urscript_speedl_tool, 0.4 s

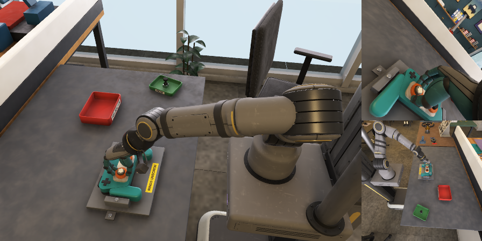R -155 618 434, 2 100 -1, -97 3 22, 26, tips 13 20 104, 20 58 105, 6 58 105. Base. Camera 1560, 1 70 72, 100 -1 0

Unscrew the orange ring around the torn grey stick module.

speedl(in_tool([0.002, -0.001, 0.002, 0.00, 0.01, 2.07]), a=5)
rq_move(224)
set_thumb([0.000, 0.007, -0.004])
set_index([0.000, -0.003, -0.001])
set_middle([-0.001, -0.002, -0.001])
set_base([0.000, 0.000, 0.000])
